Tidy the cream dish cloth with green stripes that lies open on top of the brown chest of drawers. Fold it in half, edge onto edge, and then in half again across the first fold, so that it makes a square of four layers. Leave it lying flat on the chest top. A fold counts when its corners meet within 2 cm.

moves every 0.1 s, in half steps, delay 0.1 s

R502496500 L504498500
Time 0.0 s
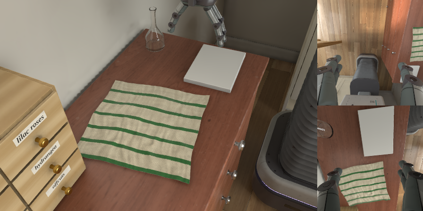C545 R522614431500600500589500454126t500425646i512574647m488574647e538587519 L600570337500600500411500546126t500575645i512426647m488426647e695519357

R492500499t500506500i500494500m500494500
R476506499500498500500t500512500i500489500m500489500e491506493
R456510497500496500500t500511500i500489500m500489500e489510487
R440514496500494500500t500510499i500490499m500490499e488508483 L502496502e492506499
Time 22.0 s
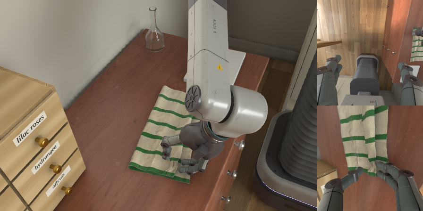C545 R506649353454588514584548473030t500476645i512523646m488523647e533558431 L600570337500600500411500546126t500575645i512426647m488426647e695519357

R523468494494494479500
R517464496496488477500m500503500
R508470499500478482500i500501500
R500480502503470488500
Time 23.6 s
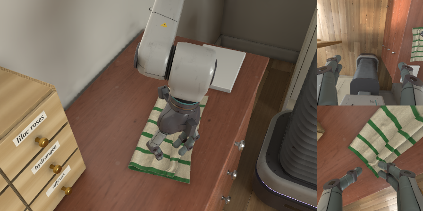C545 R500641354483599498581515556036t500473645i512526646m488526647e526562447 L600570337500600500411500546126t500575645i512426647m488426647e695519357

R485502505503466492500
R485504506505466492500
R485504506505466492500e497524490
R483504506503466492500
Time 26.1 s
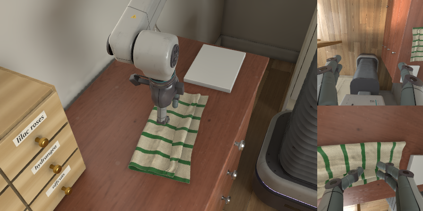C545 R502644391508596527529471591029t500476645i512523647m488522647e522566464 L600569337500600500411500546126t500575645i512426647m488426647e695520357

R514532505t500499500i500501500
R521524496
R529512491
R533502491
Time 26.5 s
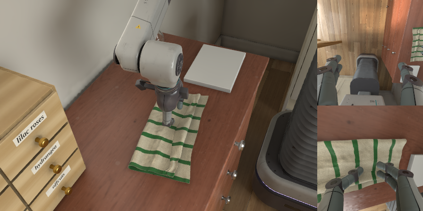C545 R507651391509595529528469591030t500476645i512523647m488523647e522567463 L600570337500600500411500546126t500575645i512426647m488426647e695520357

R535498492
R535496492
R535496492
R535496490e501504488
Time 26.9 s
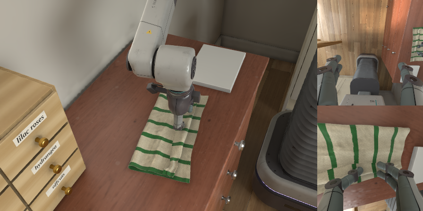C545 R513651390509595529529469591030t500475645i512523647m488523647e522566461 L600569337500600500411500546126t500575645i512426647m488426647e695520357

R535494490
R535490492
R531484493
R525470495
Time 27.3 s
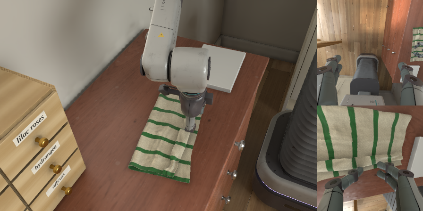C545 R520650387509595529529469591030t500475645i512523647m488523647e523566460 L600570337500600500411500546126t500575645i512426647m488426647e695520357

R517458496
R512456497
R508462501
R504476500
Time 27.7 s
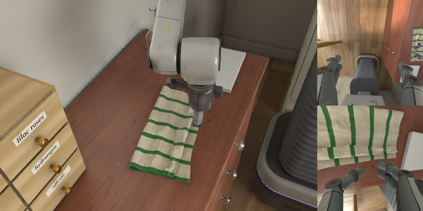C545 R523642386509595529529470591030t500475645i512523647m488523647e523563461 L600570337500600500411500546126t500575645i512426647m488426647e695519357

hold
R502496500
hold
Rt500503500i500497500m500497500
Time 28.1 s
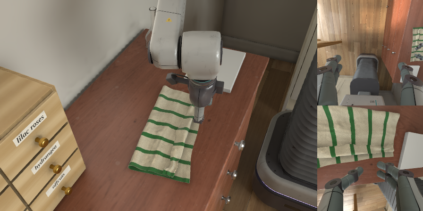C545 R523641386509595529529469591030t500475645i512523647m488523647e523563461 L600570337500600500411500546126t500575645i512426647m488426647e695520357

R501496506500508502500t500505500i500495500m500495500
R499498510500516504500
R495500514498524504500t500505500i500495500m500495500
R492500517498532504500t500501500i500499500m500499500e496512522
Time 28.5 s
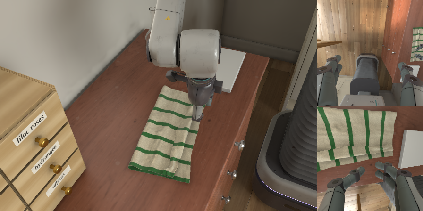C545 R522641388511596527539471587021t500480645i512519647m488518647e523563464 L600570337500600500411500546126t500575645i512426647m488426647e695519357

R492500519497534506500t500504499i500497499m500497499e496516524
R494502519497534506500t500502500i500498500m500498500
R494502517497534506500
R492500517497536506500t500504499i500496499m500496499
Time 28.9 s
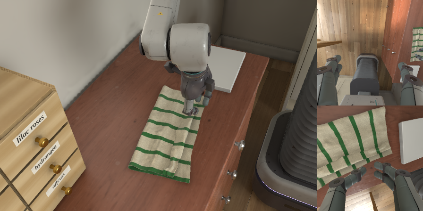C545 R520642391513597522561474575016t500483645i512516646m488516646e522566471 L600570337500600500411500546126t500575645i512426647m488426647e695519357

R492500517497536506500t500501500i500499500m500499500
R494500517497534506500t500503499i500497499m500498499
R494500519497534506500t500499501i500500501m500501501
R492500519497534506500
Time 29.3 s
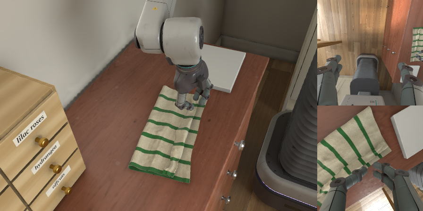C545 R518643395515598516582479553012t500485645i512514646m488514646e522568478 L600570337500600500411500546126t500575645i512426647m488426647e695519357

R492502519498534504500
R492500517498534504500
R494500517497534506500
R494500517497534506500
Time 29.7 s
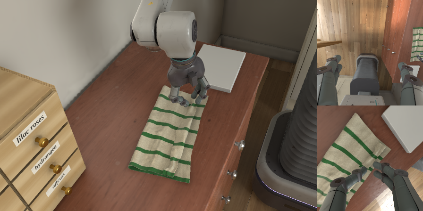C545 R516644399514598510594483531014t500484646i512515647m488515647e523571485 L600570337500600500411500546126t500575645i512426647m488426647e695519357

R494500517497534506500
R492500517497534506500
R494500517497534506500
R494502519497536506500
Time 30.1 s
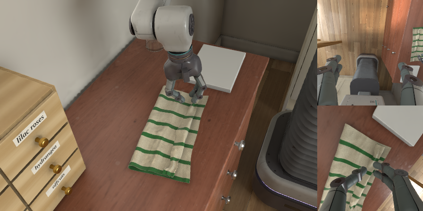C545 R514645402513599505599487509014t500484646i512515647m488515647e524576492 L600570337500600500411500546126t500575645i512426647m488426647e695519357

R494500517497534506500
R494500517497534506500
R494502515497534506500
R497506514498532504500
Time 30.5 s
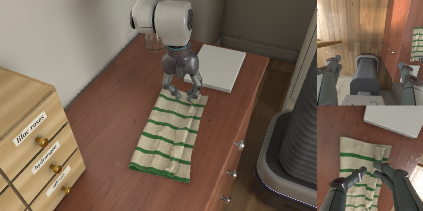C545 R512646405509600500598491483014t500484646i512515647m488515647e526581498 L600570337500600500411500546126t500575645i512426647m488426647e695519357

R497510512500524504500
R497516512500514502500
R499526508500506502500
R502532504
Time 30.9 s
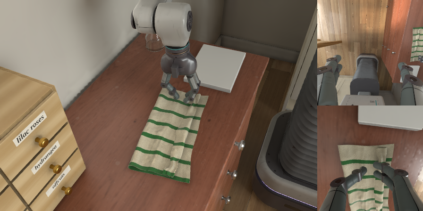C545 R511652407507600498595493470014t500484646i512515647m488515647e527584500 L600570337500600500411500546126t500575645i512426647m488426647e695519357

R502520502500500500500
hold
hold
hold
hold
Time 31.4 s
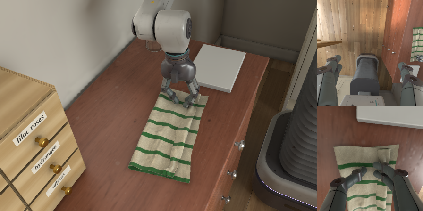C545 R511653408507600498595492470014t500484646i512515647m488515647e527584500 L600570337500600500411500546126t500575645i512426647m488426647e695519357

R504498500
R504500500
hold
R502500502
R502500502
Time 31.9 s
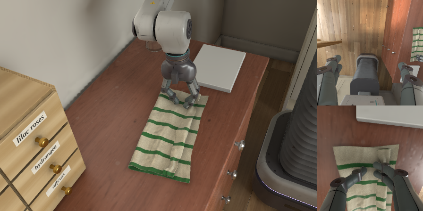C545 R511654407507600498595492470013t500484645i512515647m488515647e527584500 L600569337500600500411500546126t500575645i512426647m488426647e695519357

R504500500t500496500i500503500m500503500
R506500501
R508498501t500493500i500505500m500505500
R510498499t500493501i500504500
R510498499t500492501i500505500m500504500
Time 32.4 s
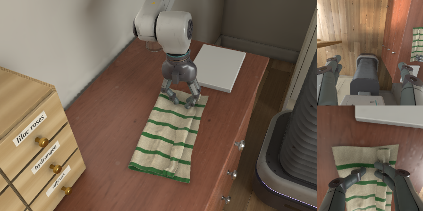C545 R512654407507600498595493470022t500480645i512519647m488519647e527584500 L600570337500600500411500546126t500575645i512426647m488426647e695519357

R508498501t500491501i500504500m500504500
R508500501t500491500i500505500m500505500
R508500499t500490500i500505500m500505500
R510498499t500491500i500505500m500505500
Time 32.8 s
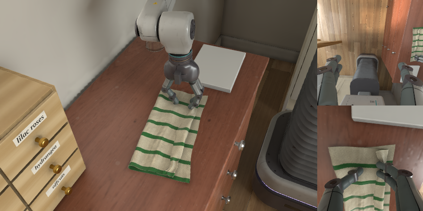C545 R513654407507600498595493470032t500474645i512523647m488523647e527584500 L600570337500600500411500546126t500575645i512426647m488426647e695519357

R510498501t500491501i500505500m500505500
R508498501t500491501i500506500m500506500
R508500501t500491501
R508500501t500490500i500507500m500506500
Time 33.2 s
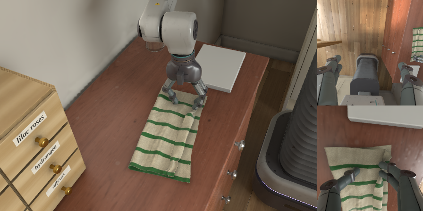C545 R514654406507600498595493470046t500466645i512529647m488529647e527584500 L600570337500600500411500546126t500575645i512426647m488426647e695519357

R508498501i500507500
R508498501t500490500i500510500m500506500
R508498499t500493500i500505500
R510498499t500492500i500505500m500506500
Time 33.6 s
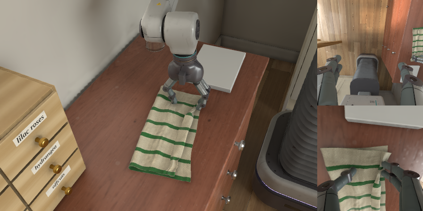C545 R516654406507600498595493470061t500458645i512537647m488535647e527583499 L600570337500600500411500546126t500575645i512426647m488426647e695519357

R510498499t500495500
Rt500497500
Ri500499500m500499500
Rt500505500i500496499m500495499
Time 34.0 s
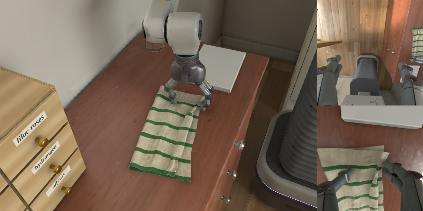C545 R517654406507600498595493470070t500453645i512540647m488539647e527583499 L600570337500600500411500546126t500575645i512426647m488426647e695519357

Rt500510500i500493499m500493499
Rt500512500i500493499m500493499
Ri500494500m500494500
Ri500496500m500495500
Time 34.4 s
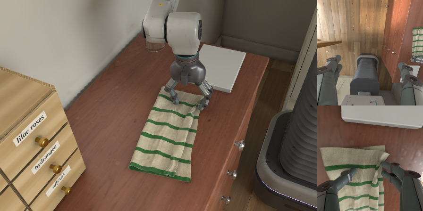C545 R517654406507600498595493470051t500463645i512532646m488531646e527583499 L600570337500600500411500546126t500575645i512426647m488426647e695519357

Rt500503500i500496500
hold
R504498502
Rm500499500
hold
R504494500t500500501
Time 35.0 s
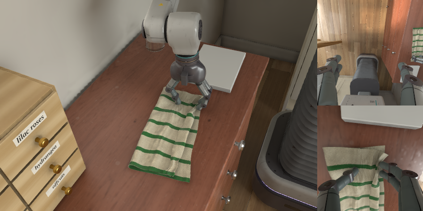C545 R517654406507600498595493470047t500465645i512529646m488528646e527583499 L600570337500600500411500546126t500575645i512426647m488426647e695519357

R504478500t500498501i500503501m500503501
R502460496t500502501i500498501m500499501
R490454483500500502500t500508500i500496500m500496500
R473462471t500512500i500495500m500495500
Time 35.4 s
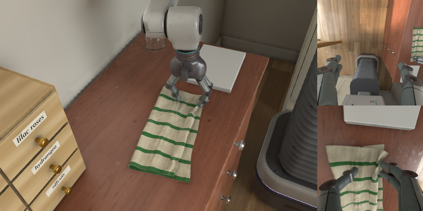C545 R515647403507600498595493470042t500468646i512528647m488527647e526581498 L600569337500600500411500546126t500575645i512426647m488426647e695519357

R464476462500500502500t500506500i500495500m500495500
R458488457500502502500t500505500i500496500
R458498457t500503499m500497499
R460504458500500502500t500502500m500499500e490468439
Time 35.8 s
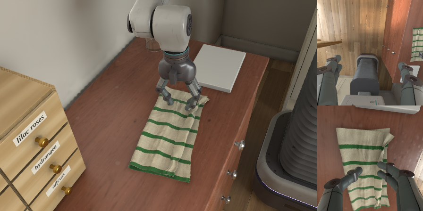C545 R507645395506600499595494469032t500475646i512524647m488523647e524571487 L600570337500600500411500546126t500575645i512426647m488426647e695519357

R466506464t500501500e492480443
R475506473e495488455
R488502485
hold
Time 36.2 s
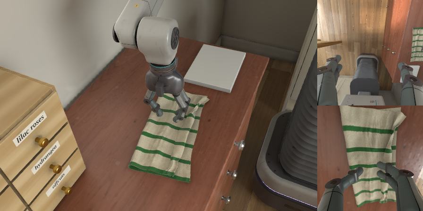C545 R500647388505600499595494470030t500476646i512523646m488523647e522568478 L600569337500600500411500546126t500575645i512426647m488426647e695519357

R502496500
hold
R504498500
R506510503
R508522503
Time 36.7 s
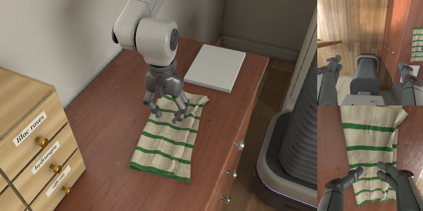C545 R500649388505600498595495470030t500476646i512523646m488523647e522568478 L600570337500600500411500546126t500575645i512426647m488426647e695519357

R508524501
R506520501
R504512502
R504502502
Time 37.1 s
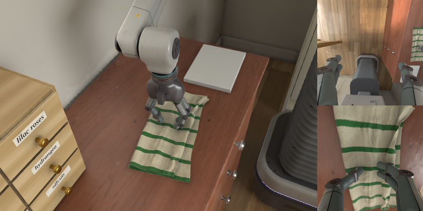C545 R501654388505600498595495470030t500476646i512523646m488523647e522569477 L600570337500600500411500546126t500575645i512426647m488426647e695519357

hold
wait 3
R502498502
R502500502
R504502500t500498500i500503500m500503500
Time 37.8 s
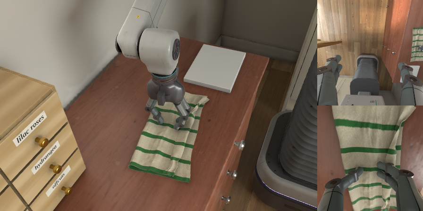C545 R501654388505600498595494470030t500476646i512523646m488523647e522569477 L600570337500600500411500546126t500575645i512426647m488426647e695519357

R506500501t500497500
R508500501t500497500
R508500499t500494500i500503500m500503500
R508500499
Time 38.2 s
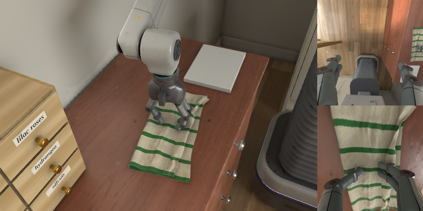C545 R502654388505600498595495470035t500473645i512526647m488526647e522569477 L600570337500600500411500546126t500575645i512426647m488426647e695520357

R508498501500500500500t500493500i500505500m500505500
R508498501i500503500m500503500
R508498499t500491500i500505500m500506500
R508498499m500503500
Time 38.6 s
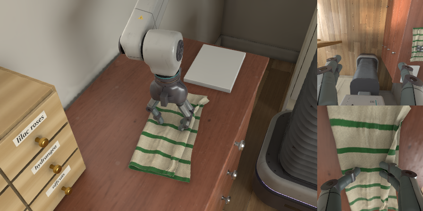C545 R503654388505600499595495470045t500468645i512530647m488530647e522569477 L600570337500600500411500546126t500575645i512426647m488426647e695520357

R510498501t500491501i500506500m500506500
R510498501t500493501i500504500m500504500
R508500501t500491501i500506500m500506500
R506500501t500493500
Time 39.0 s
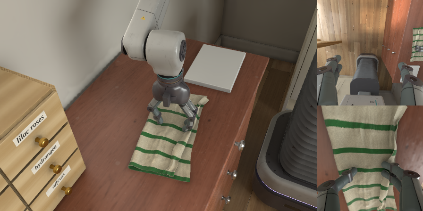C545 R505654387505600498595495470058t500460645i512535647m488535647e522569477 L600569337500600500411500546126t500575645i512426647m488426647e695519357

R506500501t500491500i500506500m500506500
R508500501
R508498501t500492500i500505500m500505500
R508498501t500493500i500505500m500505500
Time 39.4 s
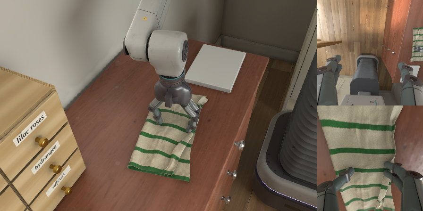C545 R506654387505600498595495470070t500453645i512541647m488541647e522568476 L600570337500600500411500546126t500575645i512426647m488426647e695520357

R508498501t500493500i500505500m500505500
R508500501i500505500m500505500
R508498499t500495499i500505500m500505500
R508498501
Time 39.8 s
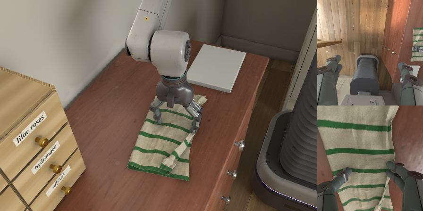C545 R507654387505600498595495470082t500447645i512546647m488546647e522568476 L600569337500600500411500546126t500575645i512426647m488426647e695520357

R506498501t500498500
Rt500501500
hold
Rt500503501
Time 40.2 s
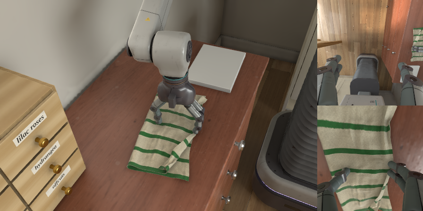C545 R507654386505600498595495470086t500445645i512549647m488549647e522568476 L600569337500600500411500546126t500575645i512426647m488426647e695519357

Rt500504501
Rt500504501
Rt500505501
Rt500505500
hold
R504486500t500504500
R506468501i500499500m500499500
R499456488t500506500i500493500m500494500
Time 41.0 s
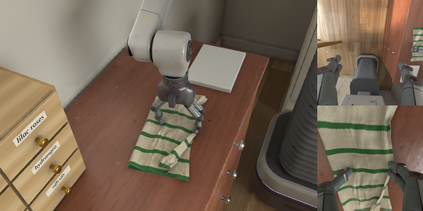C545 R508653386505600499595495470081t500451645i512549647m488549647e522568477 L600570337500600500411500546126t500575645i512426647m488426647e695520357

R489458475t500510500i500488500m500488500
R480468462t500510500i500488500m500488500
R475482455t500508500i500488500m500488500
R471490453t500509500i500488500m500488500
